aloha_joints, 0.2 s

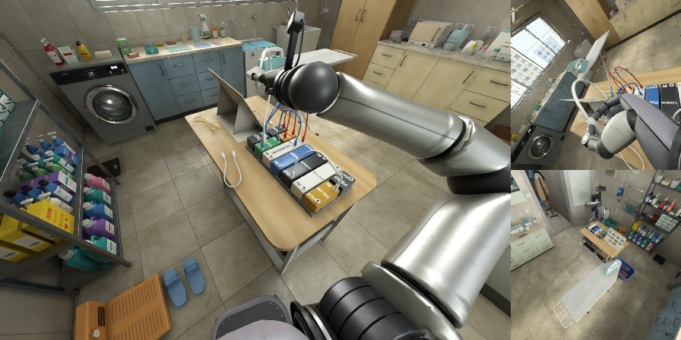R joints 142 65 70 119 63 63 -11, 543 -166 1217, 81 57 -10, 49 -77 -42, 3, tips 14 26 91, 16 46 93, 6 37 53, -8 36 47. Torso joints 703. Base. Head -18 48. Camera 126 -26 1374, 64 -21 -74, -31 -95 0
[2.478, 1.135, 1.220, 2.082, 1.092, 1.103, -0.187, 0.04, 0.014, 0.026, 0.091, 0.016, 0.046, 0.093, 0.006, 0.037, 0.053, -0.008, 0.036, 0.047, 0.703, 0.000, 0.000, 0.000, -0.314, 0.836]

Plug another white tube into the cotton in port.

[2.478, 1.135, 1.220, 2.083, 1.091, 1.103, -0.187, 0.01, 0.015, 0.043, 0.081, 0.020, 0.028, 0.078, 0.006, 0.037, 0.053, -0.008, 0.037, 0.046, 0.703, 0.000, 0.000, 0.000, -0.316, 0.836]
